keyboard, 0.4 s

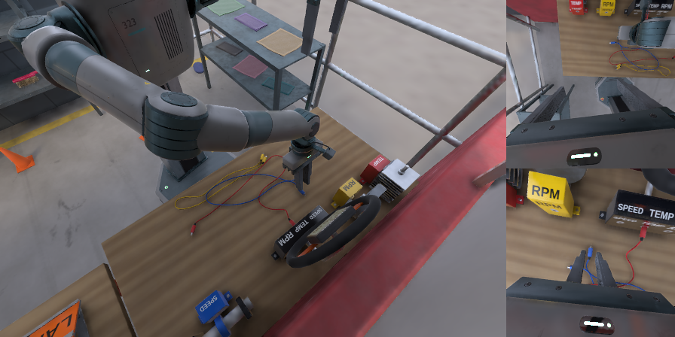R 159 702 374, 14 98 -17, -78 0 -63, 25. L 179 343 637, 0 100 0, -67 0 -74, 128. Base. Camera 763, -2 85 53, 100 2 0

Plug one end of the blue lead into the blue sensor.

R> d1 f29 s1
